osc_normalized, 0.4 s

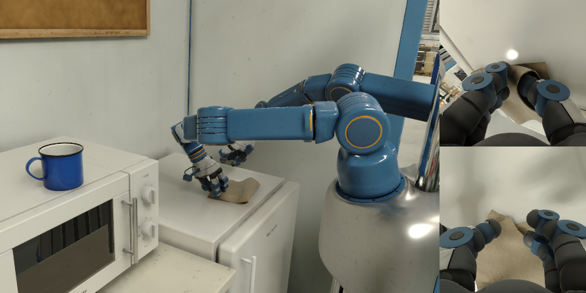R 567 301 947, 34 45 -83, 47 -84 -26, 27, tips 0 -25 115, 16 25 117, -15 25 117. L 443 380 886, -23 -46 -86, 78 44 -45, 2, tips 0 12 116, 16 -10 121, -15 -15 118. Camera -715 722 1426, 91 -27 -31, -27 -96 5

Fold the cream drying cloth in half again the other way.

[-0.030, 0.188, -0.029, -0.046, -0.218, 0.366, 0.47, 0.000, 0.000, 0.000, 0.000, 0.000, 0.000, 0.000, 0.000, 0.000, 0.007, 0.005, 0.001, 0.000, 0.000, 0.000, 1.00, 0.000, -0.033, 0.001, 0.000, 0.006, -0.001, 0.000, 0.032, 0.000]
